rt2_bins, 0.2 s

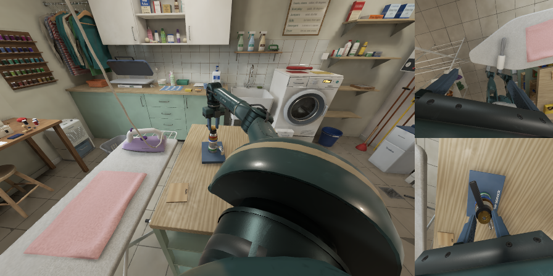R 408 -676 190, 0 0 -100, -56 -83 0, 35. L 436 322 427, 0 0 -100, 0 -100 0, 110. Base. Head -58 33. Camera 76 -76 566, 44 -71 -55, -85 -53 0

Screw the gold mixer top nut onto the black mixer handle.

0 128 128 128 128 128 208 174 128 128 128 128 128 128 0 128 128 128 128 128
